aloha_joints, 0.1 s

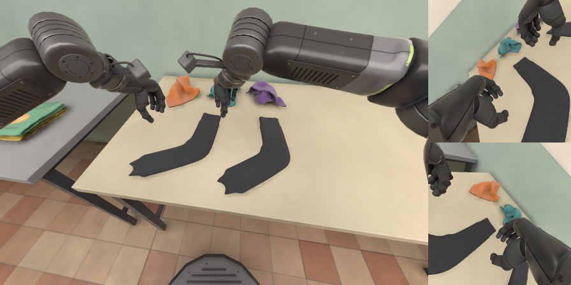R joints 124 24 -92 96 75 -78 65, 582 -23 131, 0 0 -100, 99 16 0, 36, tips 15 21 124, 21 73 125, 4 72 125, -13 72 121, -28 74 109. L joints 110 50 -73 109 76 -82 42, 554 177 131, 1 0 -100, -96 30 -1, 36, tips 15 -23 124, 21 -72 125, 4 -74 125, -13 -73 122, -28 -75 109. Torso joints 131. Base. Head 0 34. Camera 207 1 398, 66 0 -75, 0 -100 0
[1.927, 0.876, -1.267, 1.908, 1.324, -1.426, 0.730, 0.37, 0.015, -0.023, 0.124, 0.021, -0.072, 0.125, 0.004, -0.074, 0.125, -0.013, -0.073, 0.122, -0.028, -0.075, 0.109, 2.166, 0.413, -1.597, 1.671, 1.314, -1.365, 1.142, 0.38, 0.015, 0.021, 0.124, 0.021, 0.073, 0.125, 0.004, 0.072, 0.125, -0.013, 0.072, 0.121, -0.028, 0.074, 0.109, 0.131, 0.000, 0.000, 0.000, -0.001, 0.601]

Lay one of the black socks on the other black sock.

[1.897, 0.946, -1.235, 1.945, 1.398, -1.376, 0.599, 0.23, 0.016, -0.039, 0.121, 0.021, -0.063, 0.124, 0.004, -0.069, 0.125, -0.013, -0.073, 0.122, -0.028, -0.075, 0.109, 2.153, 0.353, -1.609, 1.571, 1.294, -1.379, 1.166, 0.32, 0.015, 0.022, 0.124, 0.021, 0.072, 0.125, 0.004, 0.071, 0.125, -0.013, 0.072, 0.121, -0.028, 0.074, 0.109, 0.131, 0.000, 0.000, 0.000, -0.002, 0.601]
